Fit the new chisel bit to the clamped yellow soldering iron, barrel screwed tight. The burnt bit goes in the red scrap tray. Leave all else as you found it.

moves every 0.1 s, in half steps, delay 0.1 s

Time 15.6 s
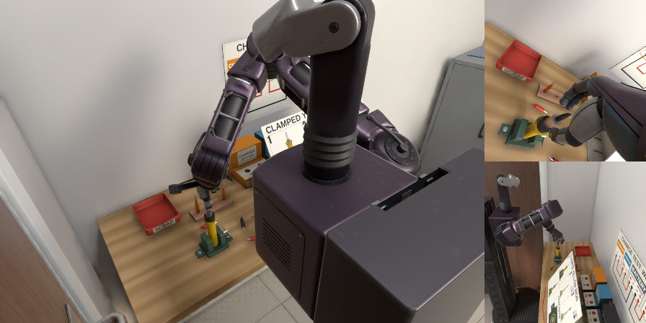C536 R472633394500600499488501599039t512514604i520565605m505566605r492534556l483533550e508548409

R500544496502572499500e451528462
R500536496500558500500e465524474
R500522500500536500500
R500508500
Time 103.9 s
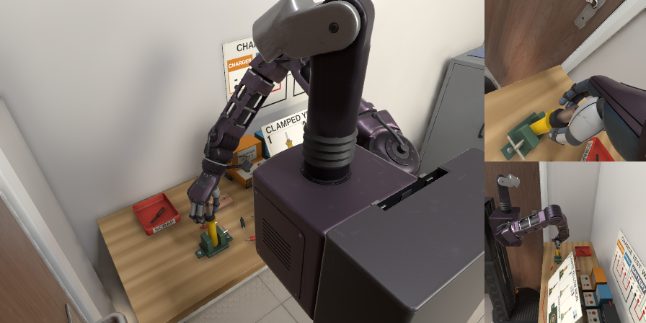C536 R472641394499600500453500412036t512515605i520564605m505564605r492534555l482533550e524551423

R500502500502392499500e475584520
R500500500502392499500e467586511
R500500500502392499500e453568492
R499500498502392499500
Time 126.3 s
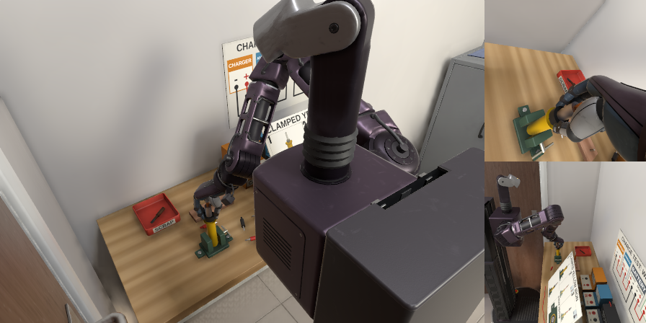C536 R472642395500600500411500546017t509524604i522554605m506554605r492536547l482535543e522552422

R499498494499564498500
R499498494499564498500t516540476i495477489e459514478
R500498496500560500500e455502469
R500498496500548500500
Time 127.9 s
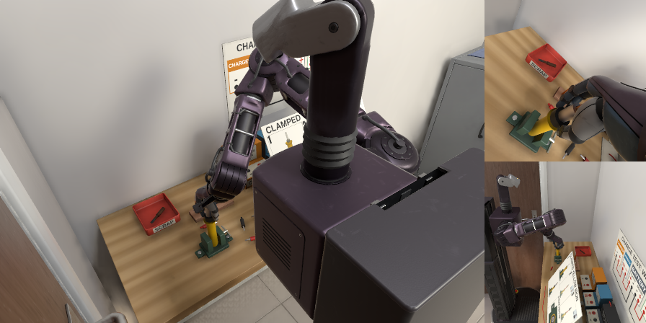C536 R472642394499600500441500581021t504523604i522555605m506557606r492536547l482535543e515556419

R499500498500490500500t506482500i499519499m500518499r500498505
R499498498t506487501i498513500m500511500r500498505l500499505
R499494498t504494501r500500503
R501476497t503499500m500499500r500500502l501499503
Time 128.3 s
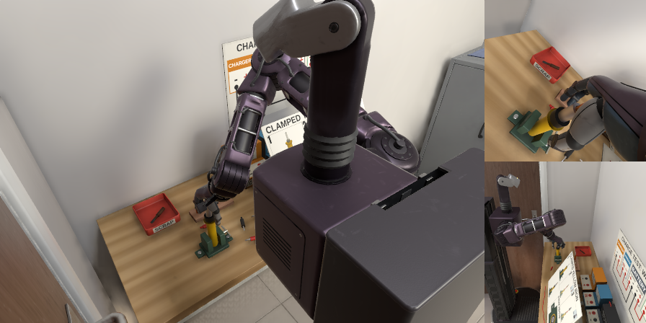C536 R472642394499600499437500577054t511506605i521573605m505573606r492534552l482534548e516556420

R501452497500498500500r500500502l501499502
R499426498500496500500l500500501e535436488
R499406498502494499500i499500500r500500502l500500501
R504394500502488499500
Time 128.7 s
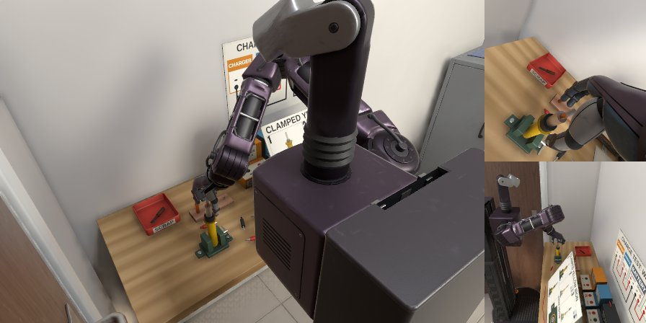C536 R472631394499600500435500576053t512506604i521572605m505572605r492534554l482533549e520549419

R511394503499482498500
R534412517499480498500
R559438532500480500500e617468515
R562462532500484500500e608484516
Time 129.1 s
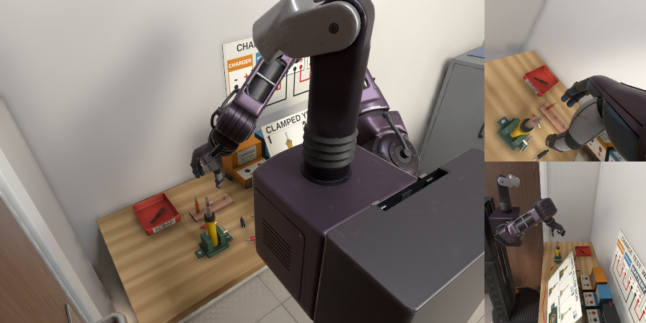C536 R477611396500600500427500568053t512506604i520572605m505572605r492534555l482533550e537535418

R548476525500488500500
R524488513
hold
hold
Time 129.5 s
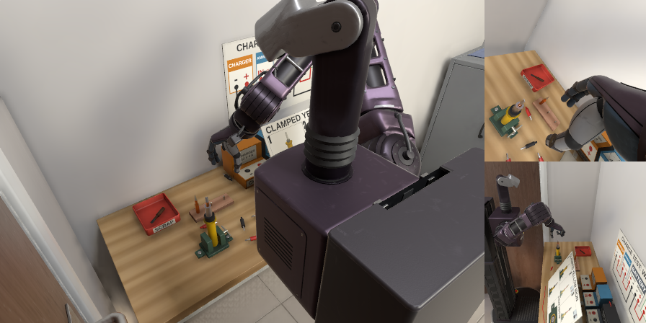C536 R485607401500600500422500563053t512506604i520572605m505572605r492534555l482533550e555533421

hold
hold
hold
hold
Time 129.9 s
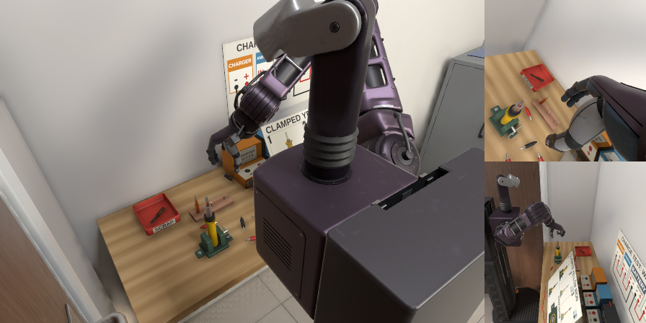C536 R485607401500600500422500563053t512506604i520572605m505572605r492534555l482533550e554533421

R497500499
hold
R498500501
hold
hold
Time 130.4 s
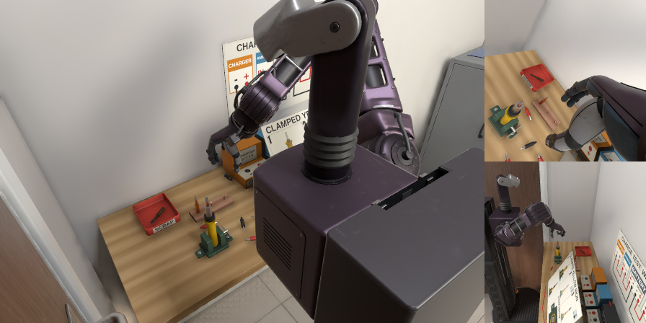C536 R485607402500600500422500563053t512506604i520572605m505572605r492534555l482533550e555534421

R498498497
hold
hold
hold
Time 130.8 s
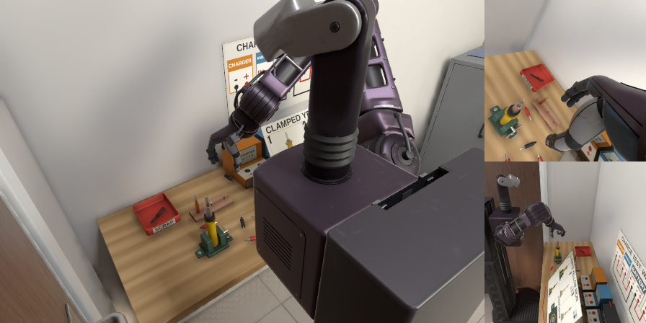C536 R485607401500600500422500563053t512506604i520572605m505572605r492534555l482533550e555533421

hold
hold
hold
hold
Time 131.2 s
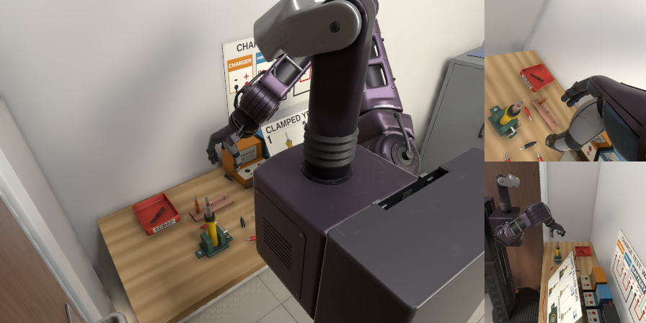C536 R485607401500600500422500563053t512506604i520572605m505572605r492534555l482533550e555533421

hold
hold
hold
hold
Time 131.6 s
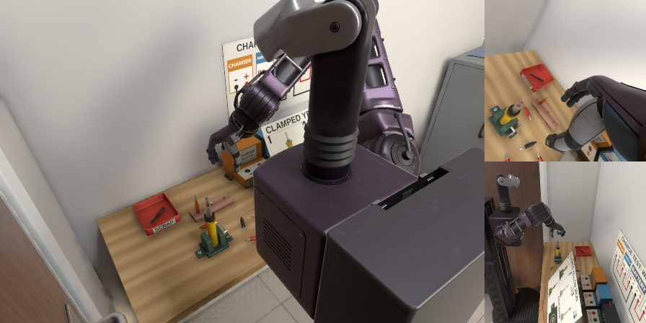C536 R485607401500600500422500563053t512506604i520572605m505572605r492534555l482533550e555533421

done
